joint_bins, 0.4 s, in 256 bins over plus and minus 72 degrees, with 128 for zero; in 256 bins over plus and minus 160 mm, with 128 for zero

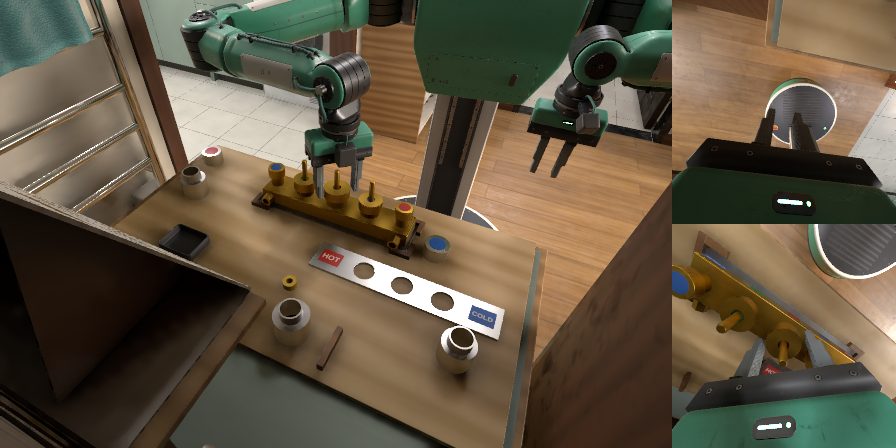R joints 78 52 -78 118 83 -96 -151, 507 -231 83, 1 -1 -100, -58 82 -2, 60. L joints 99 43 -96 136 -86 86 -97, 380 141 118, 0 0 -100, -16 -99 0, 26. Torso joints 549. Camera 1076 -76 560, -69 -19 -70, -27 96 1

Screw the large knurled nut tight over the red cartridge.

128 128 128 128 128 128 129 100 128 128 128 128 128 128 128 61 128
